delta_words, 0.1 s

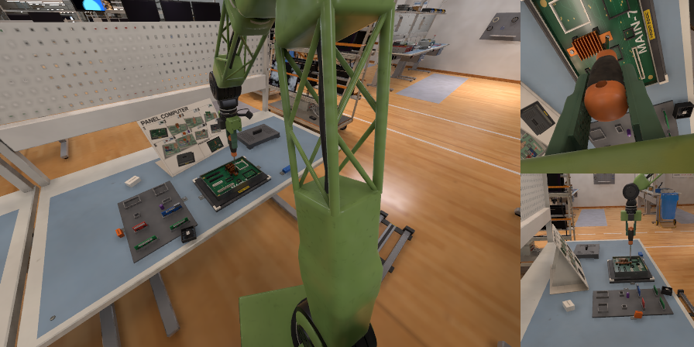R -118 407 637, 0 100 0, 54 0 -84, 31. Base. Camera 618, 0 66 75, 100 0 0

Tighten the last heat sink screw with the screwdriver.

R down 2 ccw 14 close 9 B500500500
